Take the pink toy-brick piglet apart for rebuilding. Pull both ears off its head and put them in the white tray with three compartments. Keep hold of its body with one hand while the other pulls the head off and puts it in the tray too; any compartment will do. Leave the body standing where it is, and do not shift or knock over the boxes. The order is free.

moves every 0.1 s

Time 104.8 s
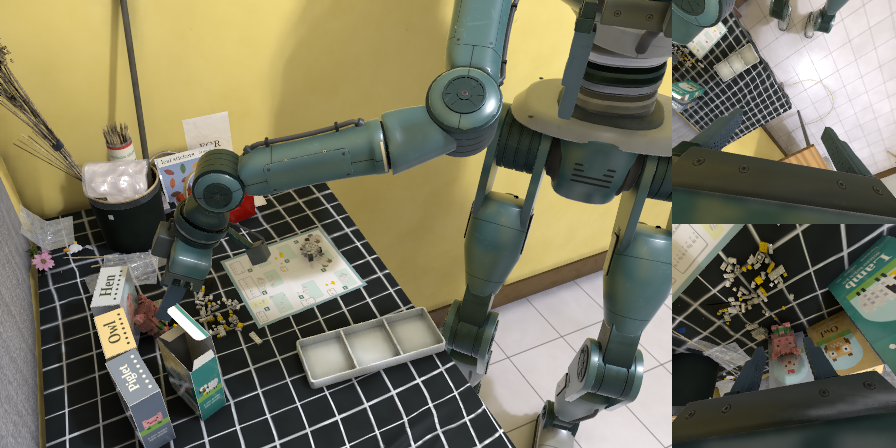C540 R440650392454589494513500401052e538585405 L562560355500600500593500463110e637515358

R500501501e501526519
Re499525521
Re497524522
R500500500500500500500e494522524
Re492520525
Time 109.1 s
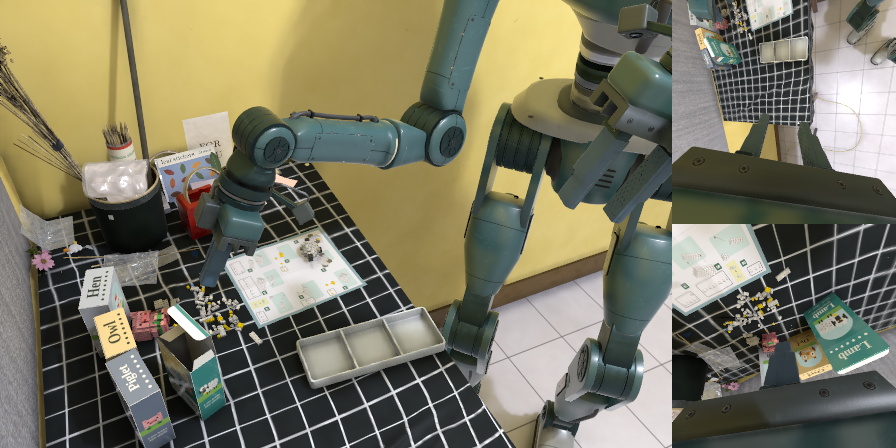C540 R456640390460588475533489406000e537615445 L557581356463593498593537506037e653529350

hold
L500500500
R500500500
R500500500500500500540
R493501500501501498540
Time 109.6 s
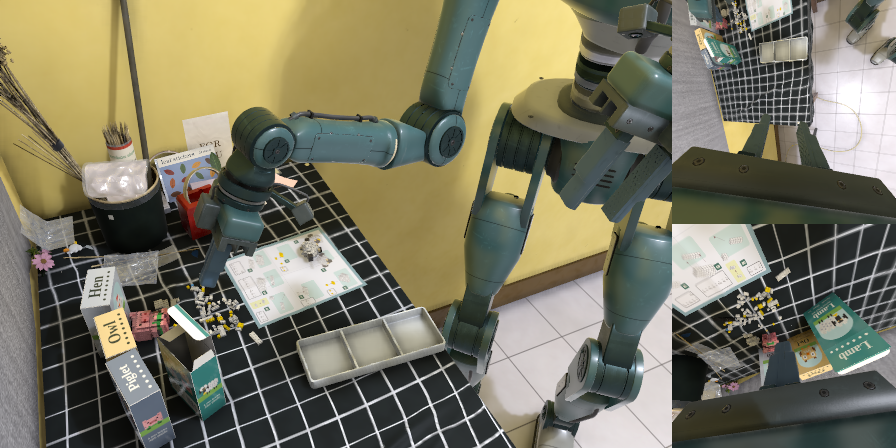C540 R456640390460588475533489406001e537615445 L557581355463593498593537506038e653529350

R483502501504503494540
R469505502507506490540
R458509503509508488534
R462512503508507489500
R473513502505505492500
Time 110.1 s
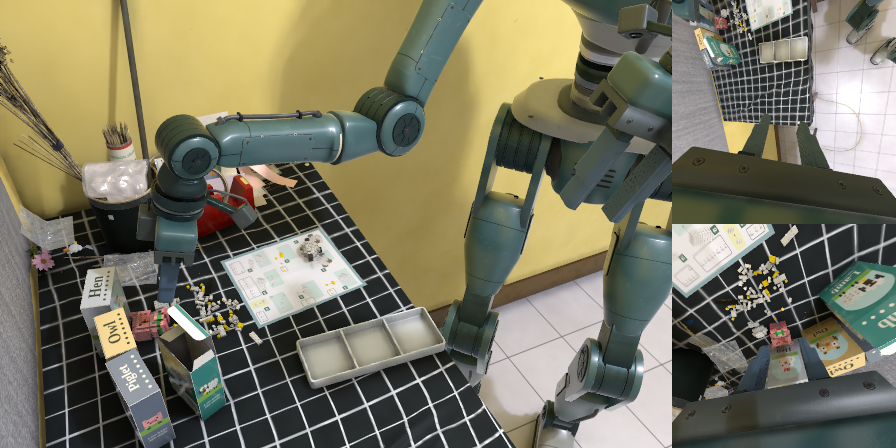C540 R441643391472595489523495403041e517603435 L557581355463593498593537506038e653529350

R484511501503503496500
R492509500
R496507499
R498504500500500500500
hold
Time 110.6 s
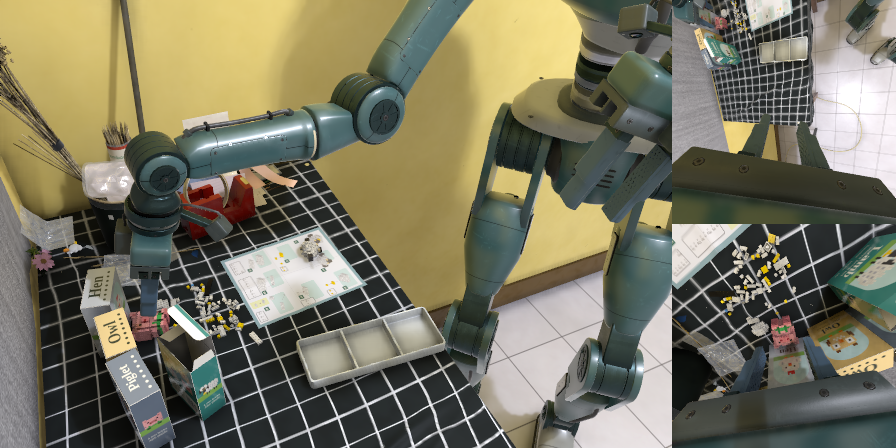C540 R434649391478597493519498402053e511598434 L557581355463593498593537506038e653529350

hold
R497509499501501499500
R494518498502501499500
R493520498502500499500
R494519499502500499500
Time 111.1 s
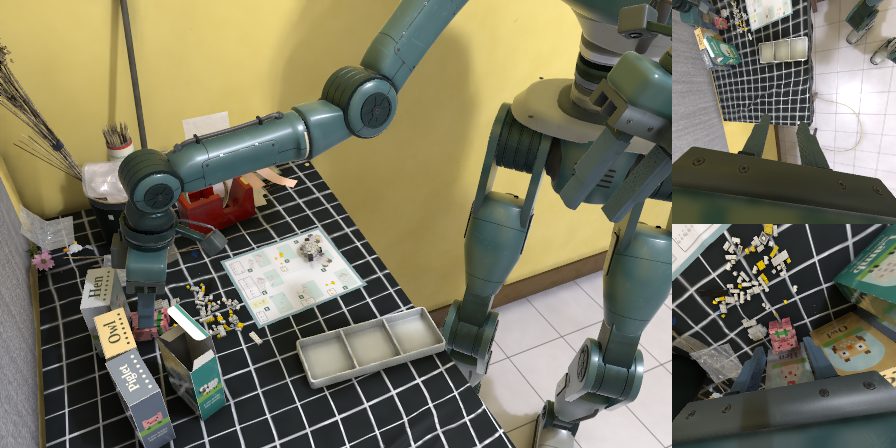C540 R432655391479598496518500402053e507594432 L557581355463593498593537506038e653529350

R497515499
R498510500
R499505500
R499503500
hold
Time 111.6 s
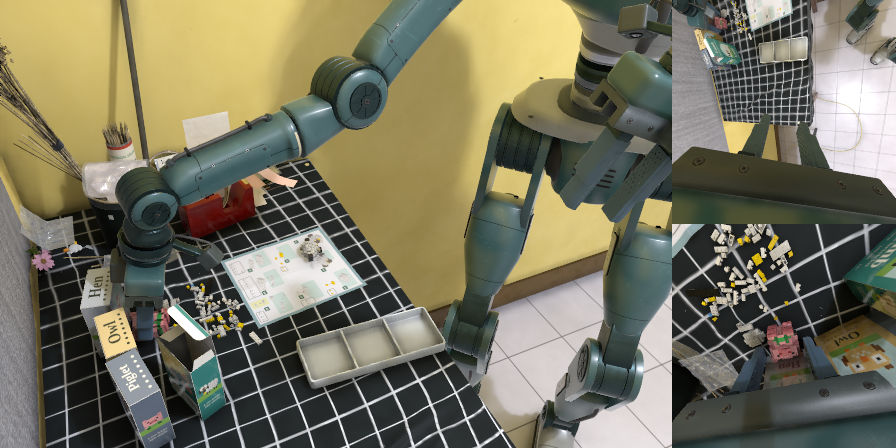C540 R431660391480598497518501402053e504591432 L557581355463593498593537506038e653529350

R500501500
R500500500500500500460
R500500500500500500460
R500500500500500500460
R500500500500500500460
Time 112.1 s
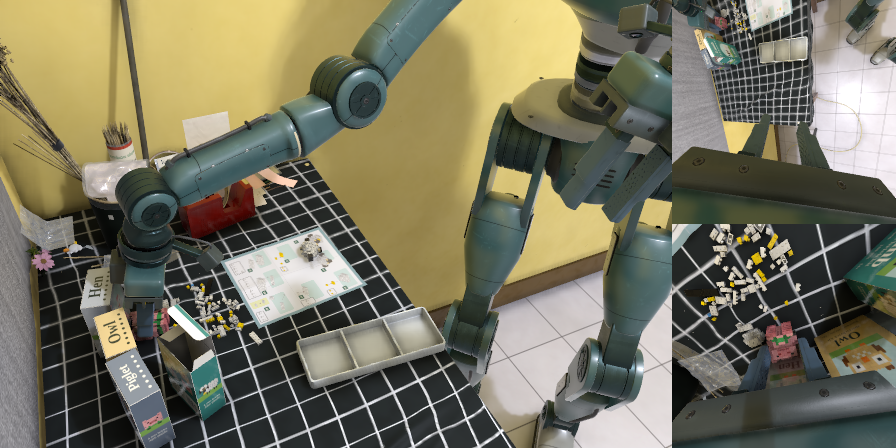C540 R431660391480598497518501402039e504591432 L557581355463593498593537506038e653529350

R500500500500500500490
R500500500500500500490
R500500500500500500490
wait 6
Re497502506
R500498500 L500500500500499501500
R502489501e501507509 L498501499501498502500
R506479500499500500500e506512511 L496504497503496504500
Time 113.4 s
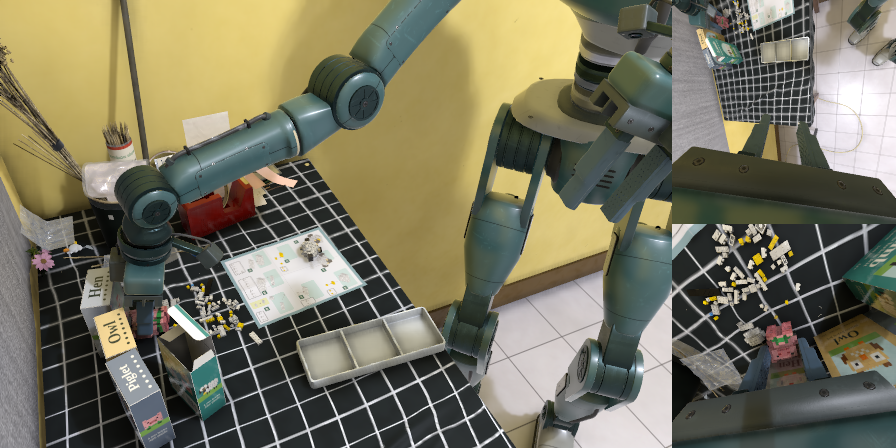C540 R431658391480598497518501402039e504592434 L557581355462592498592538507038e653529350

R513472503498500501500 L493507495505493507500
R521468503497499501500 L490508494506491510500
R528467500493497503500 L489510494507490511500
R532467496488496505500 L488510494508490511500
R536466491484494507500 L487511492509489512500
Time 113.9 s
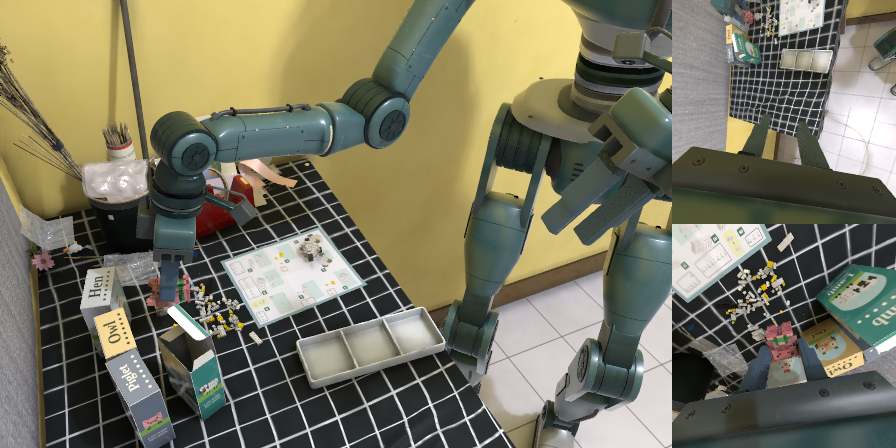C540 R443641391475595484522490403039e516606443 L551586352446584502581551527038e656537349

R539464485480493509500 L486512491511489513500
R540464480476492512500 L485513492512489513500
R539464476473491514500 L484513492513489513500
R538465473472491514500 L483513491513489513500
R536467472472491515500 L483513491514490514500
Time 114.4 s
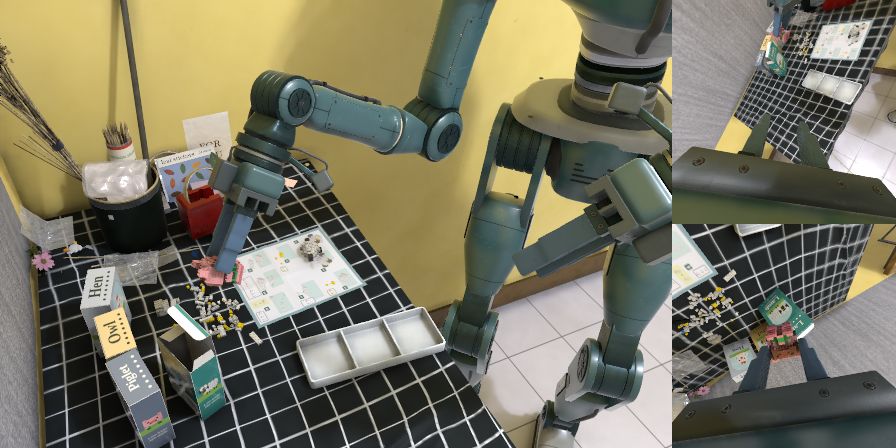C540 R465621379462571441543457420039e539617452 L543593348427568506559558556038e658551349

R534470471472492516500 L482513492514491514500
R533471471472492516500e527506529 L482514493515491513500
R532474471473493516500e517504531 L481513493516493512500
R532476471472493516500 L480514493516493512500
R532478470472493516500 L479514492516494513500
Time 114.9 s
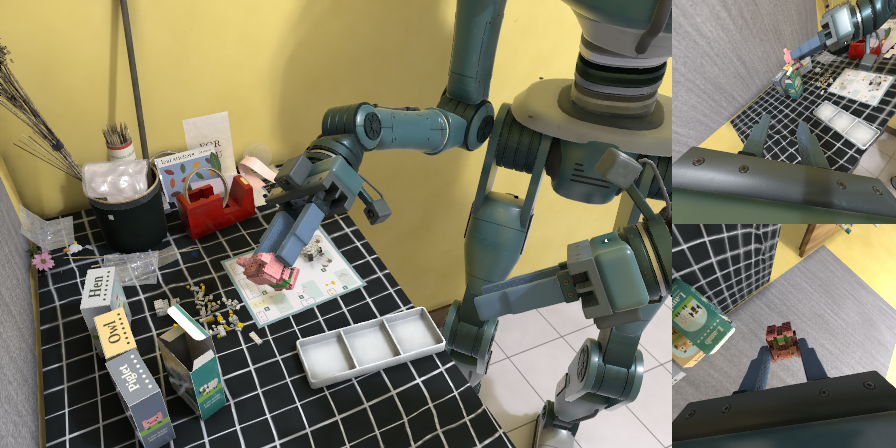C540 R484606363459519411568442456039e553620465 L532600344412546511535549580038e654569354

R530480470472494517500 L478515492516495513500
R528485471473496516500 L479514494515496511500
R526492473475497515500 L479512495513496509500
R521498478479497513500 L482510497510497507500
R515504485485497510500 L486508498507499505500
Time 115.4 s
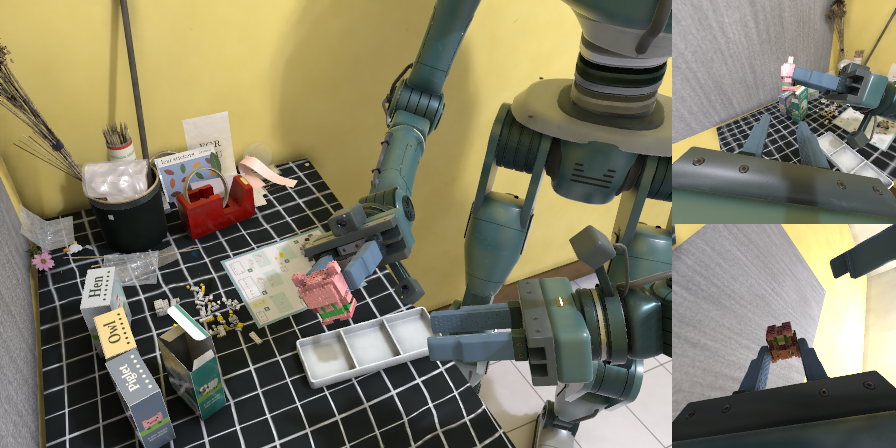C540 R499600348469465411586451489039e531617470 L521607340404525513521532593038e642586365

R509506491490498506500 L489505499504499503500
R505506496495499503500 L492502501502499501500
R502505498 L494501501501500501500
R501504499 L496501500
L497501500
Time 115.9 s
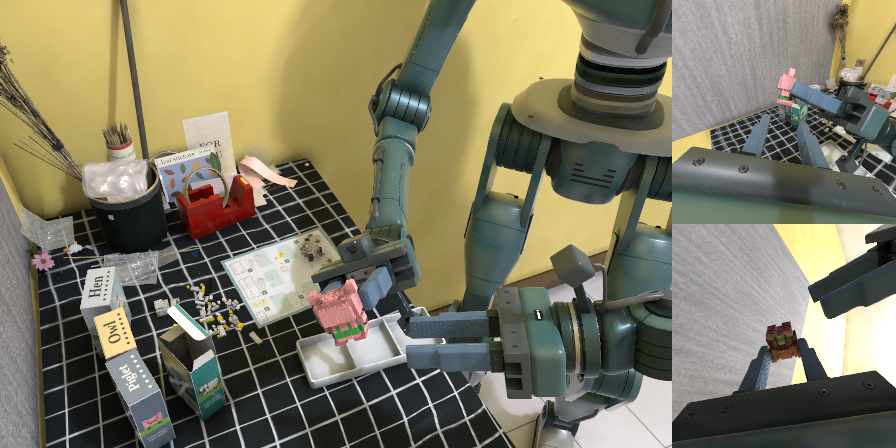C540 R502603345473456414589455495038e527616465 L517609340403521514519528594038e636588368

R500501500 L498501500
hold
hold
L498500500
L490500501
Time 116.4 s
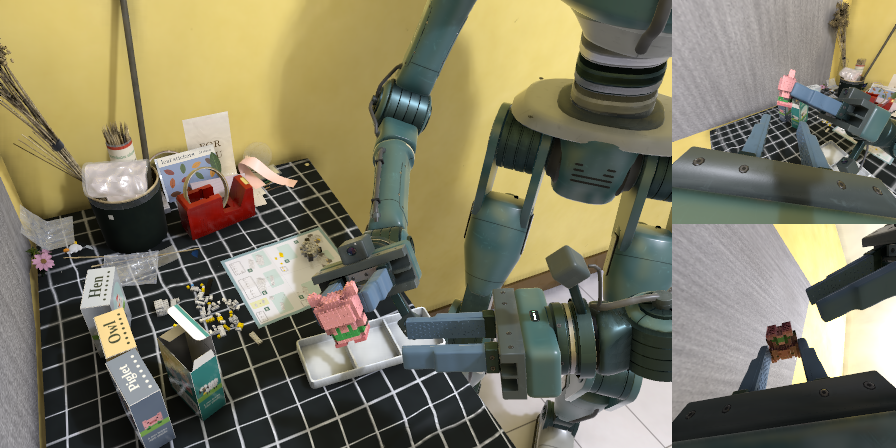C540 R502604345473456414589455495038e527616465 L516609340403521513519528594038e635588368

L480499501
L474501502
L474503503
L480503503
L487502502
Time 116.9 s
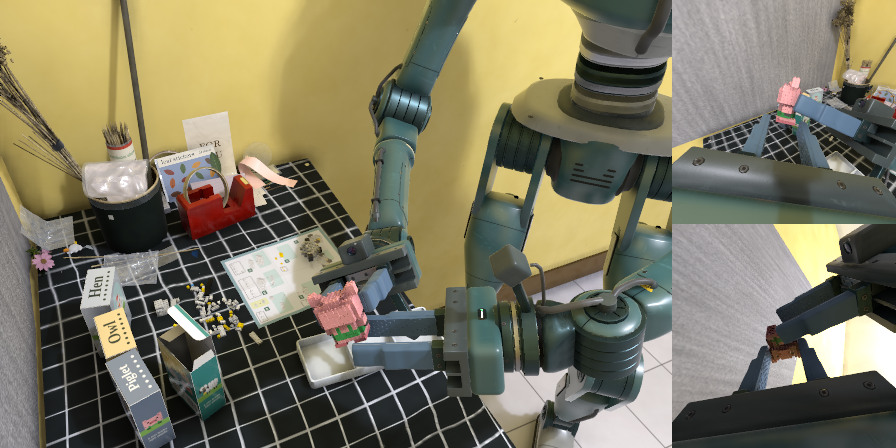C540 R502604345473456414589455495038e527616465 L504610341403521514519528594038e620583373

L493502501
L496501501
L498500500
hold
hold
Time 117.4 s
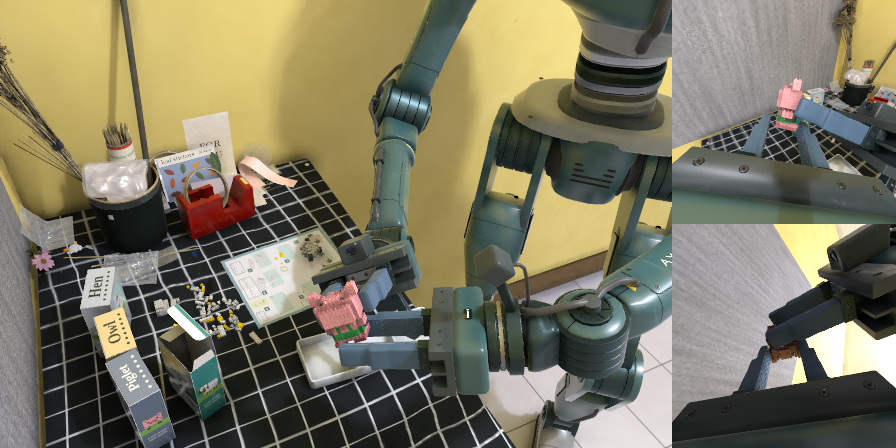C540 R502604345473456414589455495038e527616465 L502610342403521513519528594038e616581375

L500500500500500500462
hold
hold
hold
hold
hold
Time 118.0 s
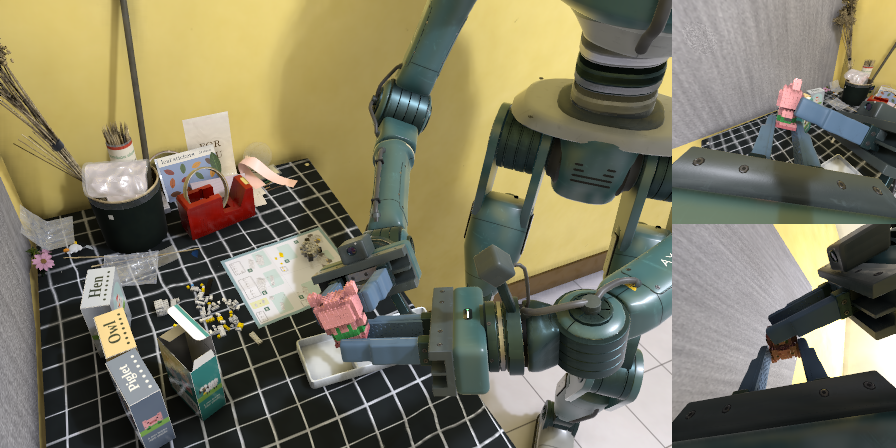C540 R502604345473456414589455495038e527616465 L502610342403521513519528594023e616581375

R500500500499500500517
hold
L500500500
hold
R502502505
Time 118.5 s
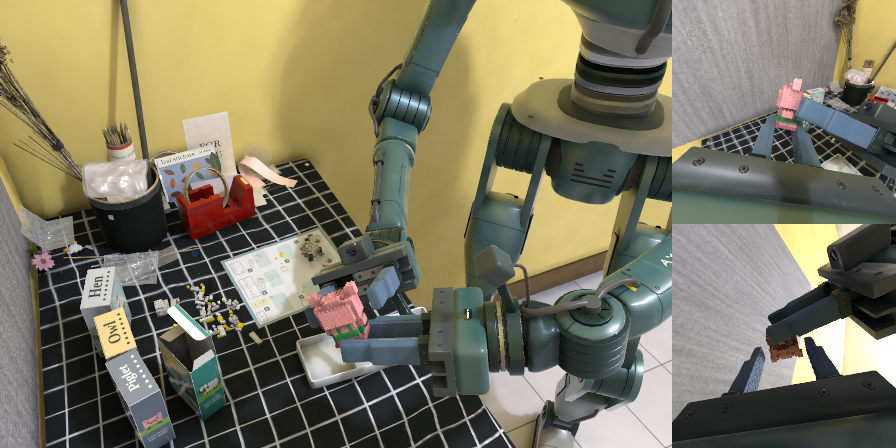C540 R502604345473455415589455496055e527616465 L502610342403521513519528594023e616581375

R504507514
R506509520501500501500
R506508523503500502500
R504503518508500505500
R502495508516499511500
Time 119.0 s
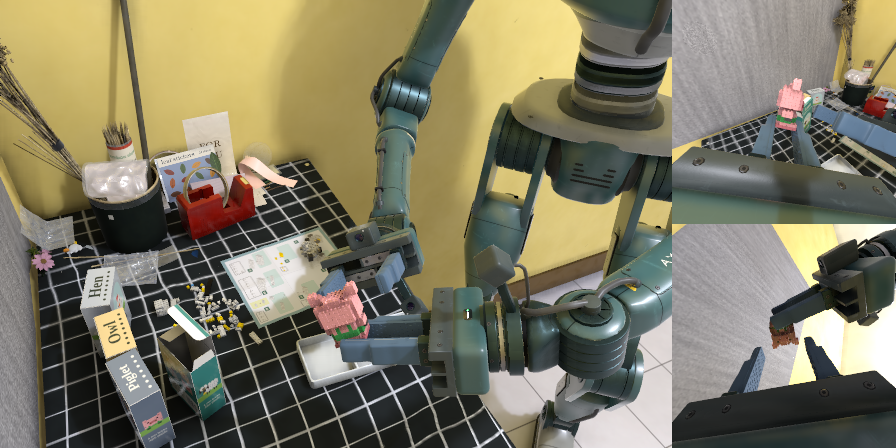C540 R504607355475459412591459493055e528616476 L502610342403521514519528594023e616581375

R500490500522496516500
R499490498524494518500
R498490498524493520500
R498491497524492520500
R499491496523490520500
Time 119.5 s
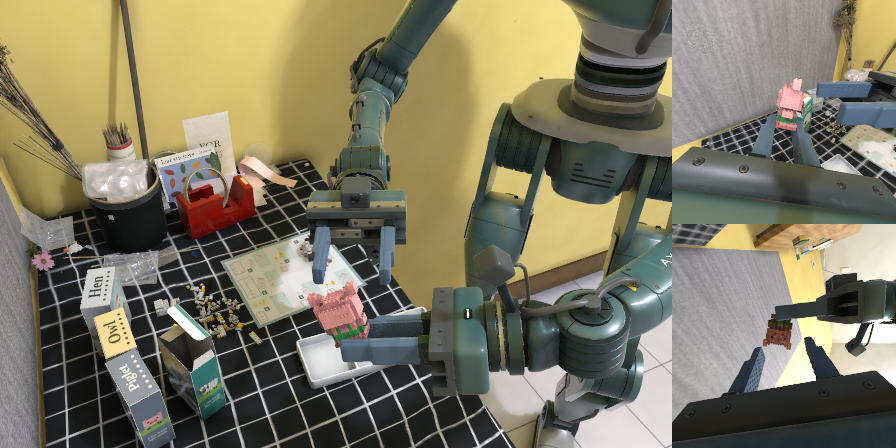C540 R504602354493496400600497493055e516610483 L502610342403521513519528594023e616581375

R499491496522488520500
R499491496522486520500
R499491496521484520500
R498492497520482520500
R497493498519482518500e467446478
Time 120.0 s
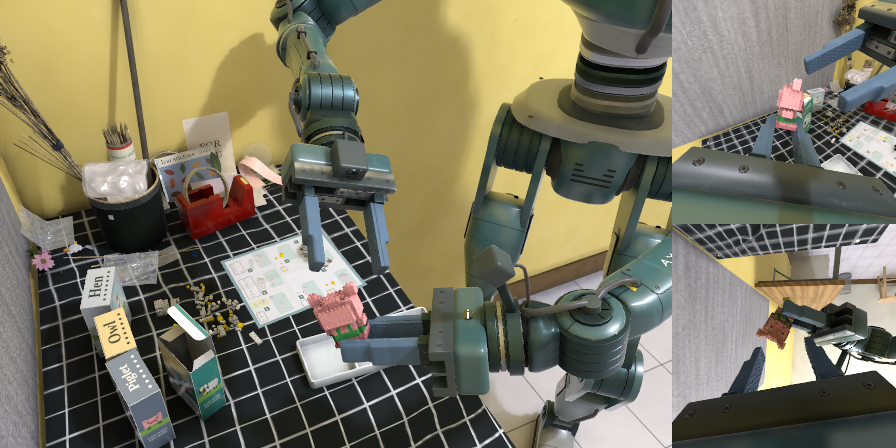C540 R504597352514537408591532526055e485580476 L502610342403521513519528594023e616581375

R497492497518480517500e484469475
R499492496517477516500
R501492496516475515466
R501493496515475514500
R501493495515474513500
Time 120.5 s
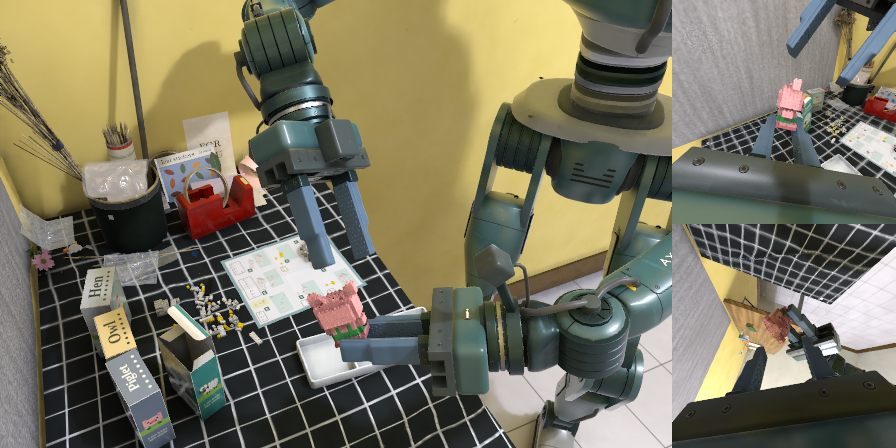C540 R502593350531569435559540570045e480569459 L502610342403521513519528594023e616581375

R501494496514474511500
R501495496511478508500
R501498497508483506500
R501500498505488504500
R501501499503493502500
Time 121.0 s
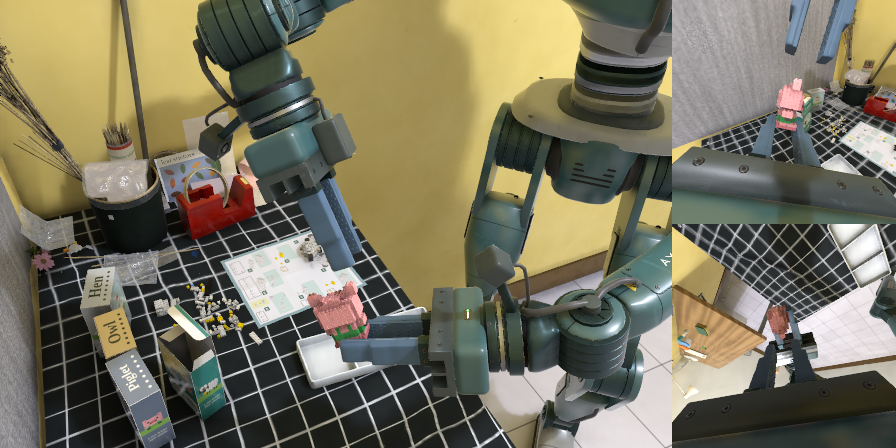C540 R503591348540584463523530593021e484565440 L502610342403521513519528594023e616581375

R501501499502497501500
R501502499501498501500
hold
R500501499500500500500
hold
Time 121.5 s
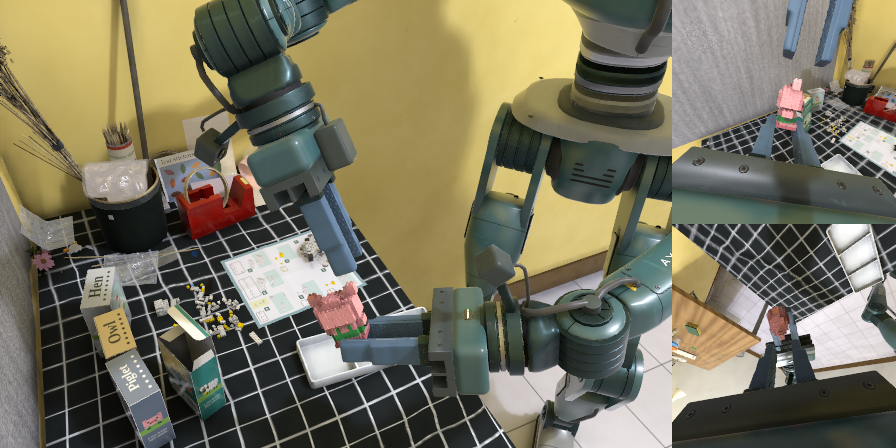C540 R503591347540585466519528594021e485565438 L502610342403521513519528594023e616581375

hold
hold
R502506497
R503512495
R504513495
R503509497
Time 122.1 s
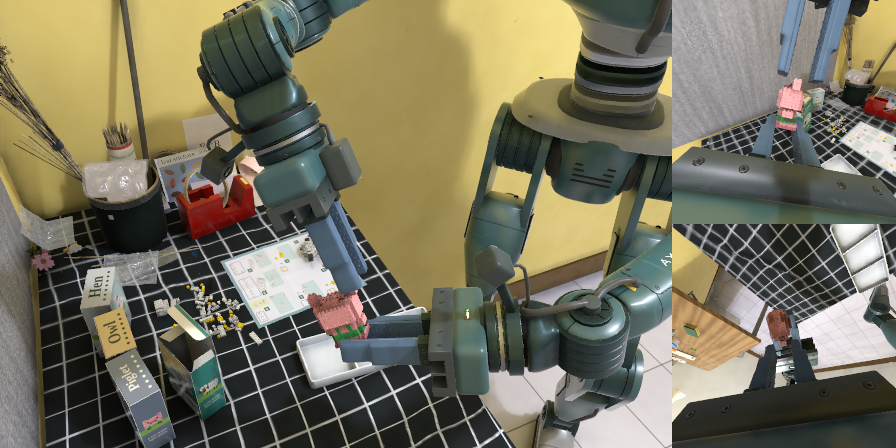C540 R505596346541585466519528594021e486566437 L502610342403521513519528594023e616581375

R502506498
R501503498
R501502499
hold
hold
R500499500500500500478
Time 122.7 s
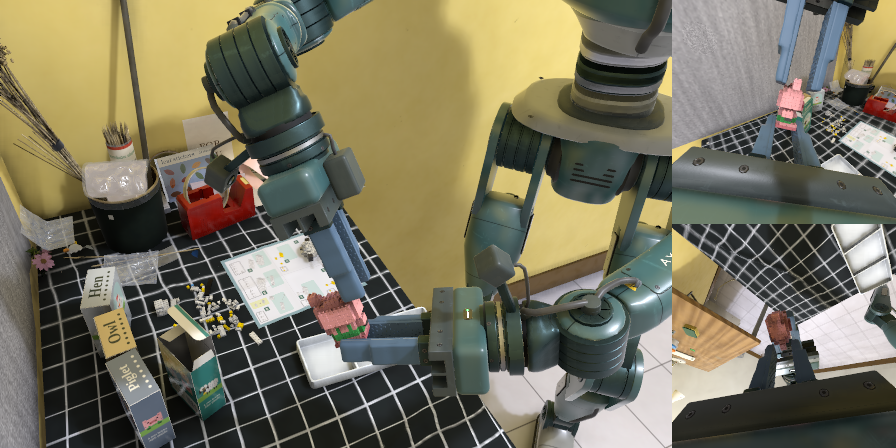C540 R505597345540585466519529594021e486567437 L502610342403521513519528594023e616581375

hold
hold
R500500500
hold
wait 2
R499498501
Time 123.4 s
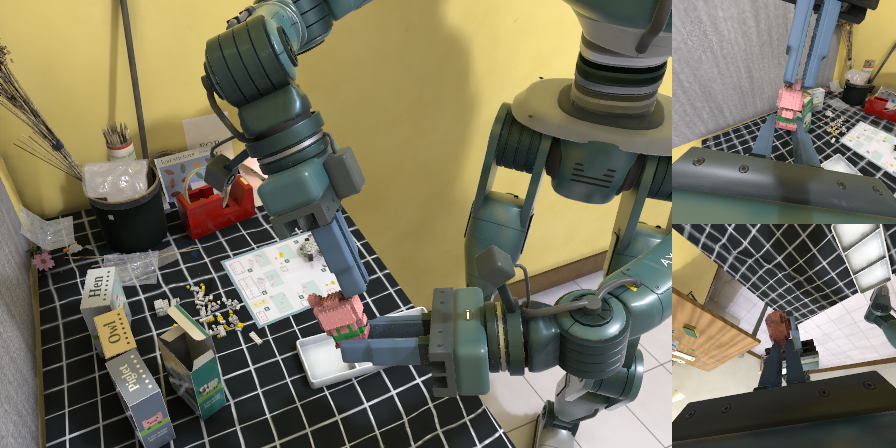C540 R505597345540585466519528594007e486567437 L502610342403521513519528594023e616581375

R497495502
R496493503
R497494503
R499496501
hold
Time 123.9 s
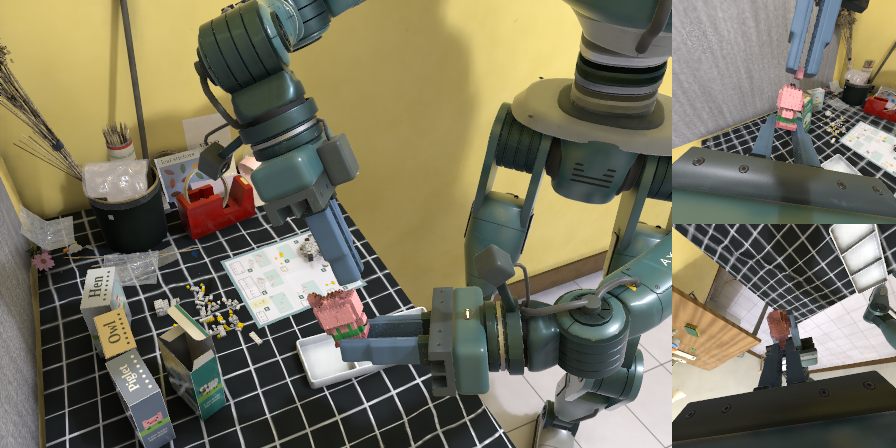C540 R504594346540585466519529594007e485566437 L502610342403521513519528594023e616581375

R500500500
hold
R499499501
R495493505501501500500
R491488510502502500500
R490500520508507502500
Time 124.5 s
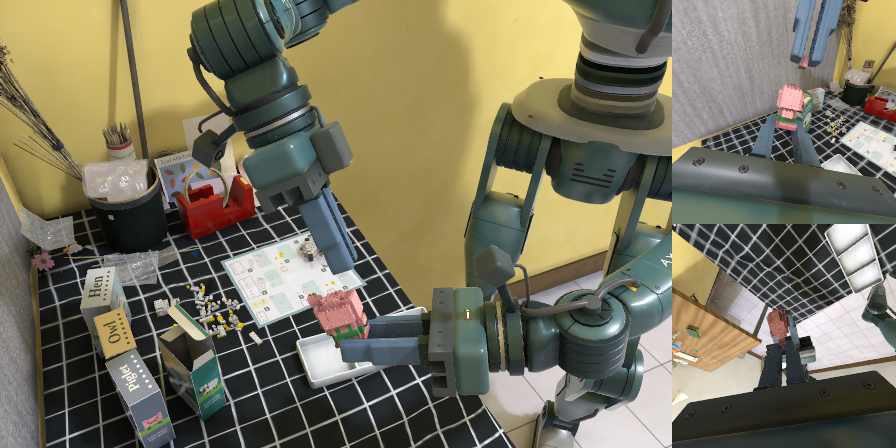C540 R502591348540585467521527594007e484564439 L502610342403521513519528594023e616581375

R491518529514513504500
R492536533517518506500
R493548535518520507500
R495554532517520507500
R497556529515519507500e500510511
